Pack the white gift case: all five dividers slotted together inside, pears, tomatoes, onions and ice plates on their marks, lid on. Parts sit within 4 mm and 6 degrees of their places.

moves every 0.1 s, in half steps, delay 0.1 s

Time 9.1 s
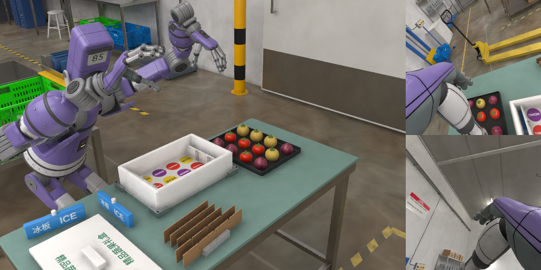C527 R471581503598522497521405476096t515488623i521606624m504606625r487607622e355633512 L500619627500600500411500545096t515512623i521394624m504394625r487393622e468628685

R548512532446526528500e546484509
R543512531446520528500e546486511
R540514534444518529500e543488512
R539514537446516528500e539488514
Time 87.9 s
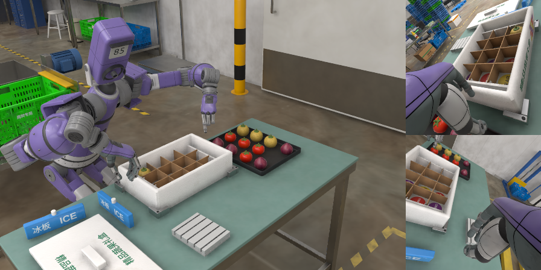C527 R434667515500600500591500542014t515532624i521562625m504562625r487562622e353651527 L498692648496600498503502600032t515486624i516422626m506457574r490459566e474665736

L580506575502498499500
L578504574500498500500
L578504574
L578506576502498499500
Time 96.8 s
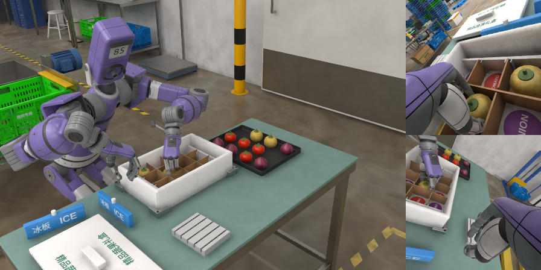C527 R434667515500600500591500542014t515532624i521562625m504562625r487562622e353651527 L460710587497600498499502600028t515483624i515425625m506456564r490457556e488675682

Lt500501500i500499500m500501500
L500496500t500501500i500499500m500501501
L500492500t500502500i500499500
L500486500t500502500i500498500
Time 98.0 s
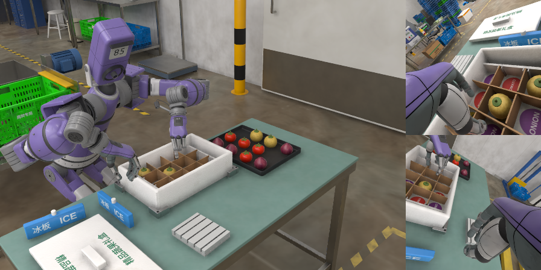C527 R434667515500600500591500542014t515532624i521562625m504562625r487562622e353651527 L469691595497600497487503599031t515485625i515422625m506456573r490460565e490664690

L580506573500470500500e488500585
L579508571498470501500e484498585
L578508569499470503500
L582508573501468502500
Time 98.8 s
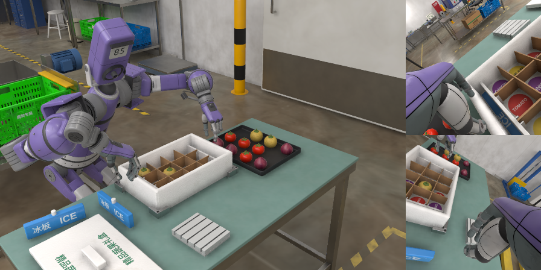C527 R434667515500600500591500542014t515532624i521562625m504562625r487562622e353651527 L501693625497600494448504585031t515485625i515422625m506456574r490460566e483665722

L578508569500470500500e478492540
L576508570501470502500e481490535
L580508573498470501500
L580510573500470500500
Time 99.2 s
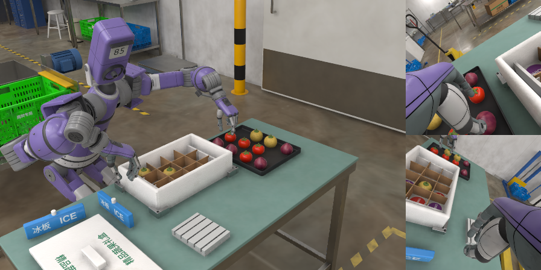C527 R434667515500600500591500542014t515532624i521562625m504562625r487562622e353651527 L521694642497600492428504569031t515485625i515422625m506456574r490460566e478664731

L581508571500468500500
L581506571500470500500
L578508569498470501500
L573508567498472501500
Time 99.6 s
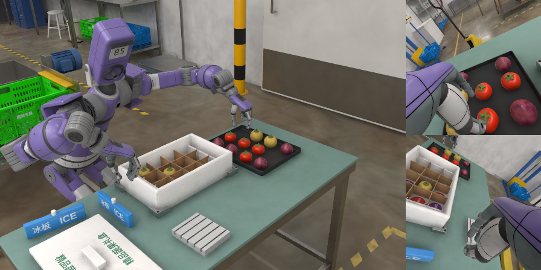C527 R434667515500600500591500542014t515532624i521562625m504562625r487562622e353651527 L538696658498600491414503551031t515485625i515422625m506456574r490460566e475664735

L563510558500474500500e500494500
L551512546500480500500
L532518529500488500500
L516524514500494500500
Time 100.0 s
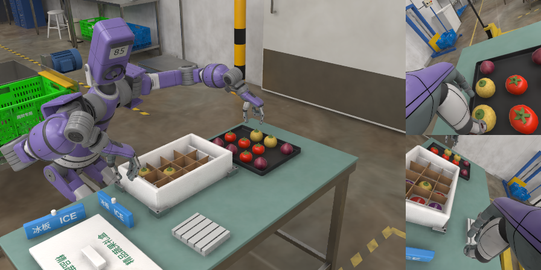C527 R434667515500600500591500542014t515532624i521562625m504562625r487562622e353651527 L552698670499599489406503534031t515485625i515422625m506456574r490460566e475664735

L506516504
L500506500
hold
hold
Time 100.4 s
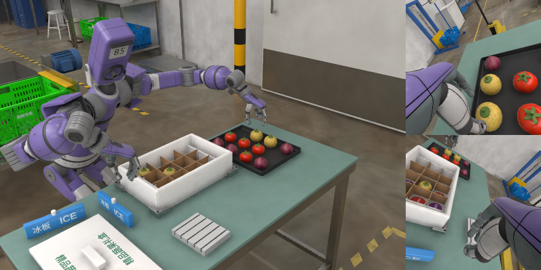C527 R434667515500600500591500542014t515532624i521562625m504562625r487562622e353651527 L554702672499599489405503531031t515485625i515422625m506456574r490460566e475665735

L501516496502500499500t500502500i500497500
L501534491t500506500i500494500
L502546493
L501548497
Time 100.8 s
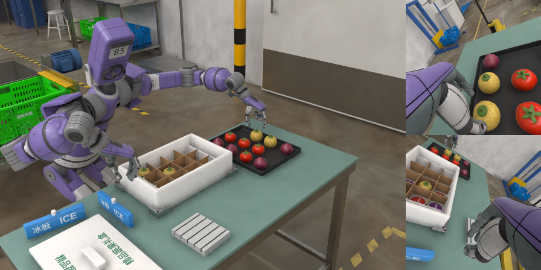C527 R434667515500600500591500542014t515532624i521562625m504562625r487562622e353651527 L554705671499600490405503531035t515487625i515419625m506456574r490460566e476666734

L500540500
L499528498
L499514498
hold
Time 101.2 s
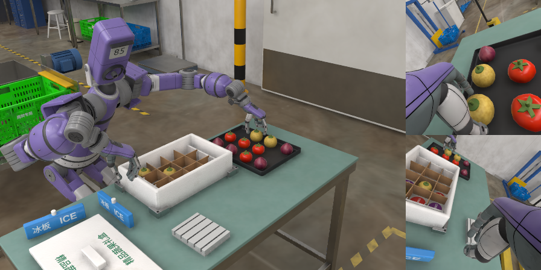C527 R434667515500600500591500542014t515532624i521562625m504562625r487562622e353651527 L554714671500600490405503531040t515491625i515416625m506456574r490460566e475669734

hold
Lt500496500i500503500
Lt500494500i500505500
Li500505500
Lt500496500i500505500
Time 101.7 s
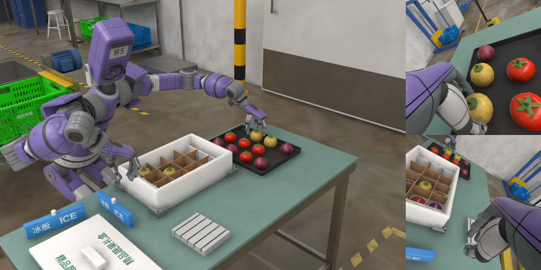C527 R434667515500600500591500542014t515532624i521562625m504562625r487562622e353651527 L554714671500600490405503531034t515487625i515419625m506456574r490460566e475669734

Lt500497500i500505500
Lt500497500i500505500
Lt501499500i501502500
Lt501494499i501506499m500500499r500500499
Lt501490498i501510498m500500497r500500497
Lt501489498i501511498
Lt500488498i501512498m500500497r500500497
Lm500500497r500500497
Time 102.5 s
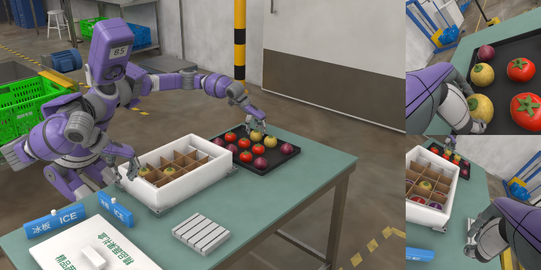C527 R434667515500600500591500542014t515532624i521562625m504562625r487562622e353651527 L554714671500600490405503531028t515483624i515424625m506456571r490460563e475669734

L500498500m500500497
L500492500m500500497r500500497
L500484500
L500472500t501488499m500500497r500499497
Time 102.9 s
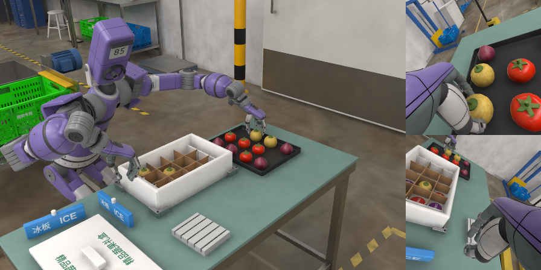C527 R434667515500600500591500542014t515532624i521562625m504562625r487562622e353651527 L554714671500600490405503531028t515483624i515425625m506456568r490460560e475669734

L499458498
L495436493500498500500m500500497r500499498
L488418485
L475410473500496500500e509472490
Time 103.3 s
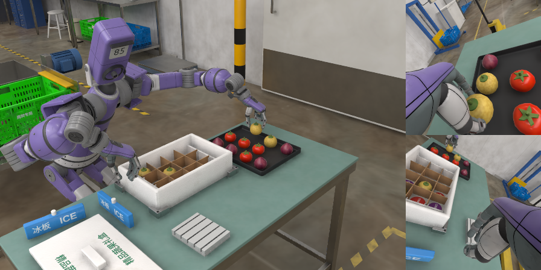C527 R434667515500600500591500542014t515532624i521562625m504562625r487562622e353651527 L553703670500600490405503531027t515483625i515425625m506456564r490459557e476667734

L463412456500494500500m500499499r500498499e512472485
L450428439500492500500e514476480
L442450427500492500500
L436472423500490500500
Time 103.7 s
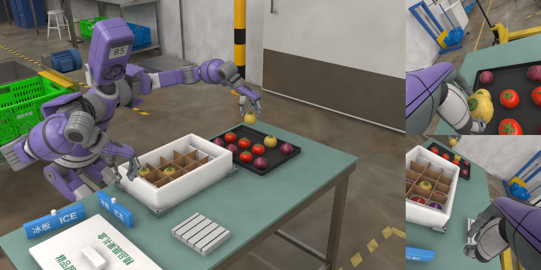C527 R434667515500600500591500542014t515532624i521562625m504562625r487562622e353651527 L545686659501599490404503526028t515483625i515425625m506455563r490457556e478661731

L431488416500490500500
L431500416501490502500
L430504413501490502500e527496439
L431506416500490500500e524494438
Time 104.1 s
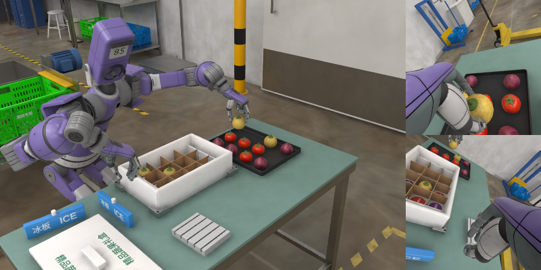C527 R434667515500600500591500542014t515532624i521562625m504562625r487562622e353651527 L530684641501600490402503518028t515483625i515425625m506455563r490457556e483661721

L430508417500490500500e524498430
L429506415498490501500e521498418
L431506414498490501500e517498413
L431506416500490500500e513494406
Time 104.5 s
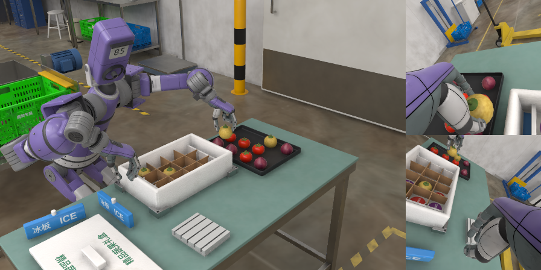C527 R434667515500600500591500542014t515532624i521562625m504562625r487562622e353651527 L515685623502599490401503511028t515483625i515425625m506455563r490457556e488660706

L429508415501490502500e507474402
L429506415501490502500e499450404
L429506415500490500500e491440403
L432506418498490501500e481434407
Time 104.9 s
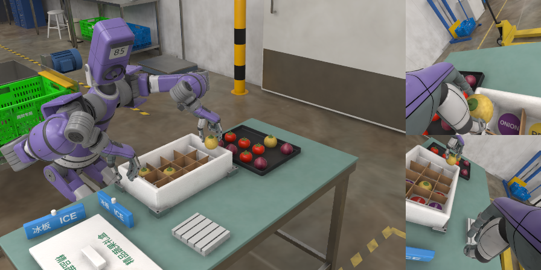C527 R434667515500600500591500542014t515532624i521562625m504562625r487562622e353651527 L500687605502600491400503503028t515483625i515425625m506455563r490457556e490654686

Re499496503 L439508424498490501500e474440411
L447520436500492500500e474462422
Re498500501 L463532456500494500500e478480444
L480534473e486490467
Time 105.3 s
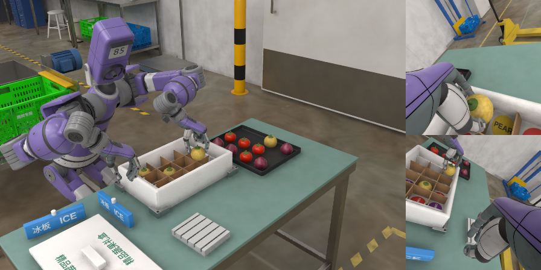C527 R434667515500600500591500542014t515532624i521562625m504562625r487562622e353650527 L487690589503599491400503496028t515483625i515425625m506455563r490457556e485643666

L493532492
L499516498
hold
hold
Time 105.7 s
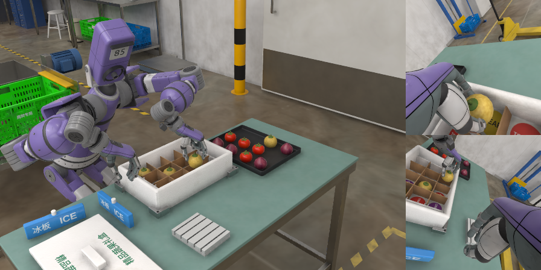C527 R434667515500600500591500542014t515532624i521562625m504562625r487562622e353651527 L486696587503599490400503495028t515483625i515425625m506455563r490457556e484643662

hold
L498514501
L498528501
L500540500
L500544500
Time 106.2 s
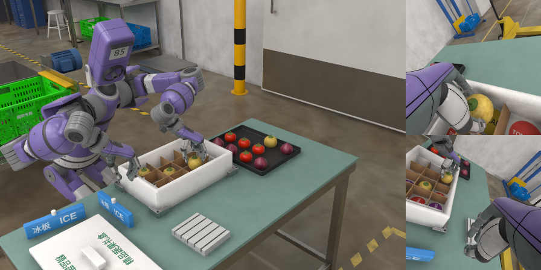C527 R434667515500600500591500542014t515532624i521562625m504562625r487562622e353651527 L485699587503599490400503495028t515483625i515425625m506455563r490457556e484645662

L498540501
L500532500
L500526500
L500520500e499506498
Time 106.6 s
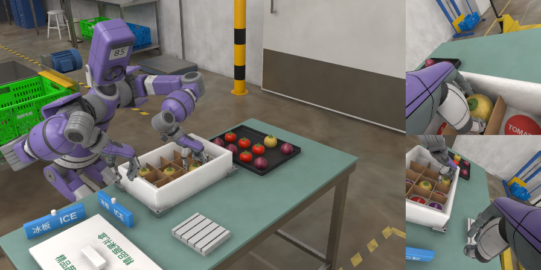C527 R434667515500600500591500542014t515532624i521562625m504562625r487562622e353651527 L485708587503599490400503495028t515483625i515425625m506455563r490457556e485650661

L500512500e500502500
Le501500502
hold
hold
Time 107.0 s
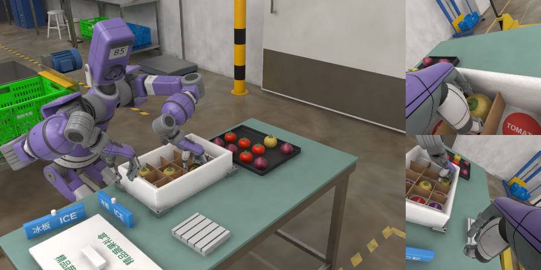C527 R434667515500600500591500542014t515532624i521562625m504562625r487562622e353650527 L485710587503599490400503495028t515482625i515425625m506455563r490457556e485651661

Lt501492499i501509499
Lt500497500i500503500
L498498501t500501500i500499500
Lt500501500i500499500
L499492498t500502500i500499500
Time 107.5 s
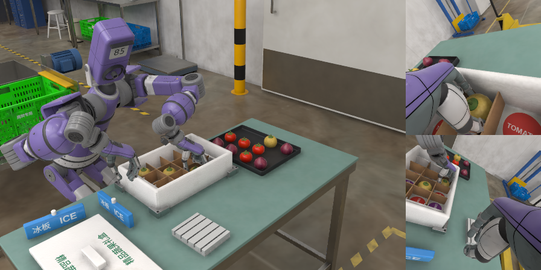C527 R434667515500600500591500542014t515532624i521562625m504562625r487562622e353650527 L485710587503599490400502495029t515483625i515423625m506455563r490457556e485651661

L500484500t500503500i500499500
L500474500
L500462500m500501505r500502504
L501442502m500502507r500501505e498464507
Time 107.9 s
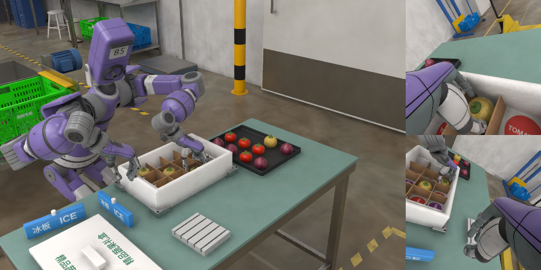C527 R434667515500600500591500542014t515532624i521562625m504562625r487562622e353650527 L485707587503599490400503495032t515485625i515422625m506455563r490457556e484649661

L506424506500502500500m500502507r500501505e498452518
L528428524500506500500m500500506r500501505
L554448544501512502500m500499504r500501505
L572476559501518502500m500499503r500501504
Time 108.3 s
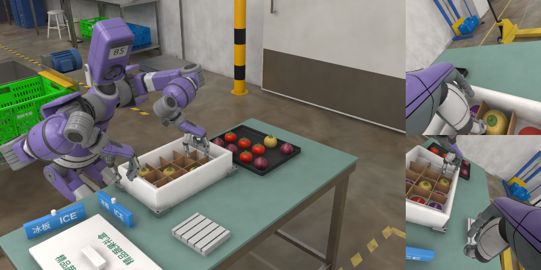C527 R434667515500600500591500542014t515532624i521562625m504562625r487562622e353650527 L489692591503599490400503499031t515485625i515421625m506457572r490459563e485641665

L580498567500520500500
L583510570500522500500e514516603
L582510568500522500500e505510596
L580508567500520500500
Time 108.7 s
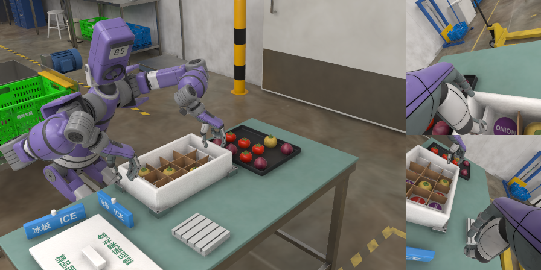C527 R434667515500600500591500542014t515532624i521562625m504562625r487562622e353650527 L507691605501599490401502514032t515485625i515421625m506456574r490460566e489643687

L580508567500520500500
L585510569501520502500
L582510568501520502500
L580510567500520500500e489514557
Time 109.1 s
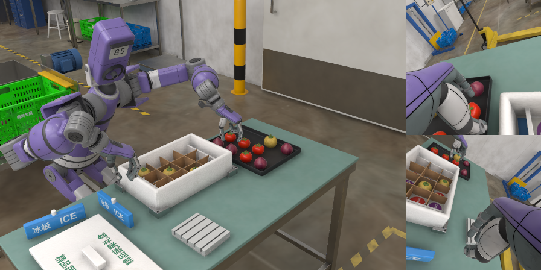C527 R434667515500600500591500542014t515532624i521562625m504562625r487562622e353650527 L522693618499599490404501527032t515485625i515421625m506456574r490460566e488647705

L580510569502520499500e488510545
L582508568502520499500e490512536
L581510566500522500500e491514529
L582510568500522500500
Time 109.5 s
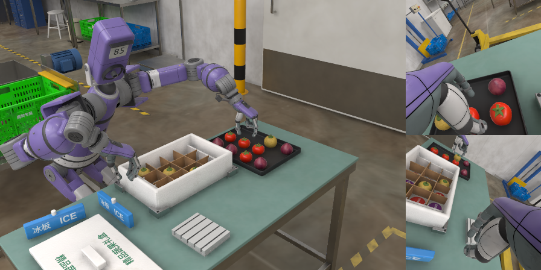C527 R434667515500600500591500542014t515532624i521562625m504562625r487562622e352650527 L542695635496600491410501543032t515485625i515421625m506456574r490460566e485650715

L580510567500520500500
L581508566500520500500
L576510564502520499500
L564510553501518497500
